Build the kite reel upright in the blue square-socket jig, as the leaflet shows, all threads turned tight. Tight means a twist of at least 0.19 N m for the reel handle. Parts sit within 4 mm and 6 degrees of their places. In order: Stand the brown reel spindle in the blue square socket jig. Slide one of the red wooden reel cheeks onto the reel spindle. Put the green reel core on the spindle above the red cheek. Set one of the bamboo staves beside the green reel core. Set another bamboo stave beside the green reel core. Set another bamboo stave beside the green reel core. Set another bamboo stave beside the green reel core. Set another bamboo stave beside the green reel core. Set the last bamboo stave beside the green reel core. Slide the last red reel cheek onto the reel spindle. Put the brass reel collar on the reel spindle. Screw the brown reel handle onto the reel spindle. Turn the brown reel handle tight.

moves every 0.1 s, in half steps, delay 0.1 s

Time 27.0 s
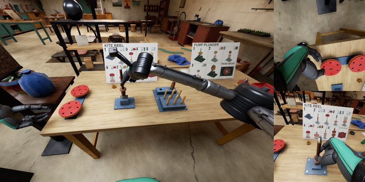C543 R479576345450586509517500599000t515537625i516559625m507545562r490543555l478542551e580553294 L386598314573543553535410525032t515477624i523430625m506430625r490460566l478461560e370527215 E495532

R500512500
R500512500
R500512500
R502512500
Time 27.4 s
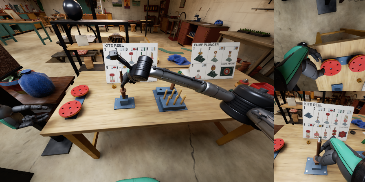C543 R479579345450586508517500599000t515537625i516559625m507545562r490543555l478542551e580555293 L386598314574543553535410525032t515477624i523430625m506430625r490460566l478461560e370527215 E495532

R502510498
R500506498
Re502494502
R500500500t501511496
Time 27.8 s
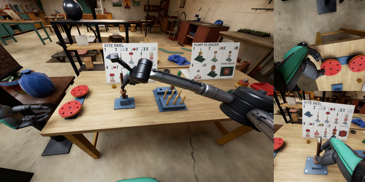C543 R479581345450586509517500599000t515537625i516559625m507545562r490543555l478542551e581555293 L386598314574543553535410525032t515477624i523430625m506430625r490460566l478461560e370527215 E495532

hold
hold
Rt501505499i501495499 L504514504
Rt500500501i500499500 L510530508
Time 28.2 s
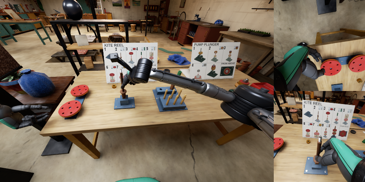C543 R479580345450586509517500599000t515537625i516559626m507545562r490543555l478542551e581554293 L386599314573543553535410525032t515477624i523430625m506430625r490460566l478461560e370527215 E495532

Rt500499500i500501500 L517544511
Rt500499500i499502500 L521544515500498500500
Rt500498499i499502499 L525532517
R504500500t501497500i500503500 L529518519
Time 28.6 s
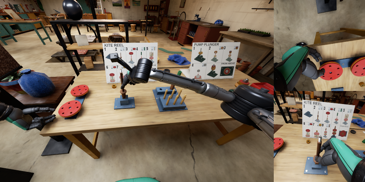C543 R479581345450586508517500599003t515535625i515561626m507545562r490543555l478542551e581554293 L390607317573543553534410525032t515477624i523430625m506430625r490460566l478461560e369533217 E495532

R516500495t500491500i499508500m500499504r500498504l501499503 L529506519
R530498493t500487500i500513500l500499503 L527500517
R542496492t500484500i500516500m500499508r500498507l501498506 L516498509
R550490494502498502500t500487500i500511500r500500504l500499504
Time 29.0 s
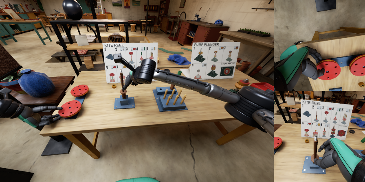C543 R484580344450586509517500599022t515522625i515575626m507544568r490541560l478540554e585554291 L395608321573543553534410525032t515477624i523430625m506430625r490460566l478461560e369540220 E495532

R564484497502496502500i500505500m500500506r500500504l500500503
R578478499500494502500l500500502e568480455
R594472500500492502500t500499499r500500502e576472445
R602468500500492502500m500500501r500500502l501500501e577470435
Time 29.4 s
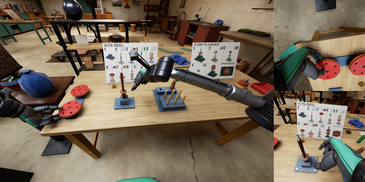C543 R499577344449585507514500599032t515514625i515580626m507544573r490541564l478540558e599551283 L395608321573543553534410525032t515477624i523430625m506430625r490460566l478461560e369540220 E495532

R598470500500492502500l501500501
R584472500500492502500r500499501
R562482499500494502500
R542488498
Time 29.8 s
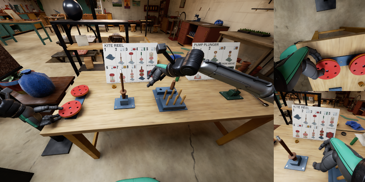C543 R516572345447585505509499600032t515514624i515580626m507543574r490540566l479540559e610547272 L395608321573543553534410525032t515477624i523430625m506430625r490460566l478461560e369540220 E495532

R520494499
R506498500500498500500
hold
hold
